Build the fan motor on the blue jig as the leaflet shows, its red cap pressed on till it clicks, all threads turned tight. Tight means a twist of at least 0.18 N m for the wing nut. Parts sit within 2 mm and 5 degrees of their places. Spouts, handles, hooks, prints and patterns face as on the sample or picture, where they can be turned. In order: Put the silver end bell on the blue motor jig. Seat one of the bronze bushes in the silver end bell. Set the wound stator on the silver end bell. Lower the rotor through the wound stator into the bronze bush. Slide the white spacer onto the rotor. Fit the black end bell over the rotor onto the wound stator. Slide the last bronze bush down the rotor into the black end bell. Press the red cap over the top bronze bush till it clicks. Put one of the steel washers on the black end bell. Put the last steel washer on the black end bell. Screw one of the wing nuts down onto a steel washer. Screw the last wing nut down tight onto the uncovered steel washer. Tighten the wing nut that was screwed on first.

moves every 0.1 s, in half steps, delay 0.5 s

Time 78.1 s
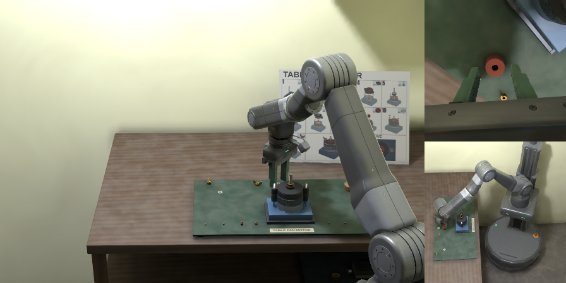C528 R548775696500600500435500424045e567661624

hold
R501498497501500502460
R501498497500500500460
R501498497500500500460
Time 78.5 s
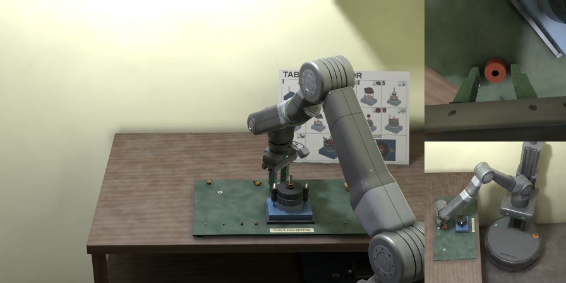C528 R549780696500600500435500424045e566663626

hold
hold
R503498496500500500470
hold
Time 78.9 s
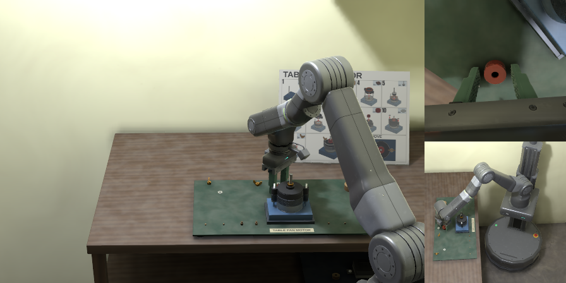C528 R548781696500600500435500424045e566664626

hold
hold
hold
hold
hold
